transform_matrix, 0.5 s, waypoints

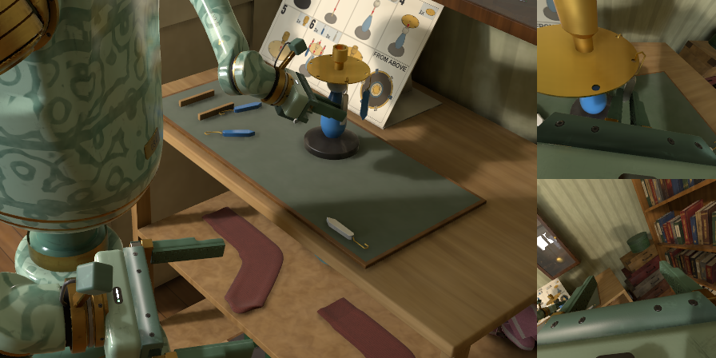R 359 -391 1085, 87 49 -7, 46 -85 -25, 110. L 369 420 850, 81 37 -45, 41 -91 0, 13. Base. Camera 513 -1008 1656, -15 81 -56, 98 21 4
right matrix: 0.181 0.462 0.868 0.359 -0.182 -0.852 0.491 -0.391 0.966 -0.247 -0.070 1.085; gripper: 0.110
left matrix: 0.412 0.414 0.812 0.369 0.183 -0.910 0.371 0.420 0.893 -0.004 -0.451 0.850; gripper: 0.013
base: 0.000 0.000 0.000

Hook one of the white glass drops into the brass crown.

right matrix: 0.181 0.462 0.868 0.359 -0.182 -0.852 0.491 -0.391 0.967 -0.247 -0.070 1.085
left matrix: 0.413 0.412 0.812 0.369 0.184 -0.911 0.369 0.420 0.892 -0.003 -0.452 0.843; gripper: 0.000
